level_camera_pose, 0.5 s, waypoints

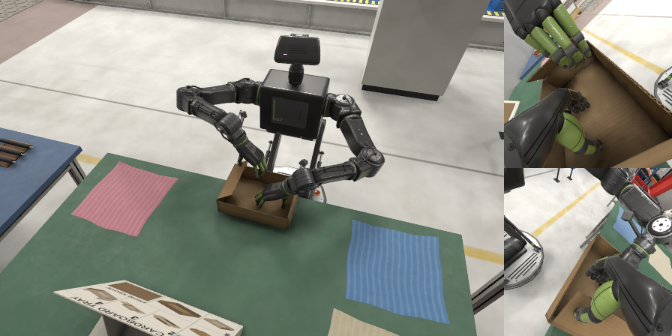R -22 906 849, -18 98 6, 93 19 -30, 66, tips 15 4 124, 21 86 125, 4 86 126, -12 86 122, -27 85 110. L 63 997 741, 0 100 0, 95 0 -32, 67, tips 15 -5 124, 21 -87 125, 4 -87 124, -13 -89 122, -27 -90 109. Base. Camera 1014, -1 73 68, 100 2 0
R495727462482598506593519470066t500500500i500500500m500500500r500500500l500500500 L516749435500600500595500468067t500500500i500500500m500500500r500500500l500500500 B500500500

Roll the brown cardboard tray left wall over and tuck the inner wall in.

R493729462482598506593519470043t500502500i500477500m500477499r500476500l499482499 L516753435502600499595498468066t500498500i500501501m500500501l499499499
